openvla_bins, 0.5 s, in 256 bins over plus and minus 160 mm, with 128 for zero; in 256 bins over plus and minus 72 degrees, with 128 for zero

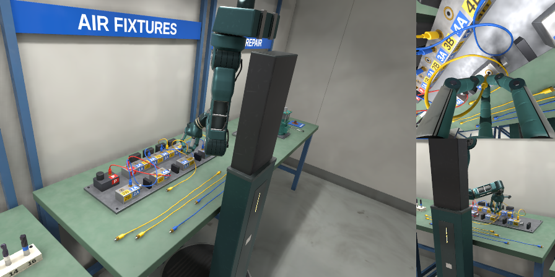R -110 68 1368, -32 91 26, 90 38 -24, 7, tips 0 -12 151, 9 5 150, -11 6 151. Base. Camera 730, 12 -90 -41

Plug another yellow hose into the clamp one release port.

127 135 131 127 128 128 18 128 128 128 128 128 128 128 128 128 128 128 128
